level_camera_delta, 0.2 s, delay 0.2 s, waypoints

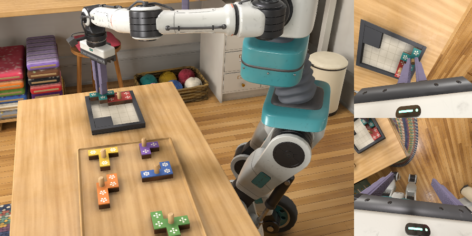R 50 477 1538, 0 100 0, 32 0 95, 128. L -258 714 1337, 0 100 0, -72 0 69, 13. Base. Camera 767, 0 53 85, 100 0 0

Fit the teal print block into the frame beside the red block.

R500499500 L500511501500500500487 B500500500
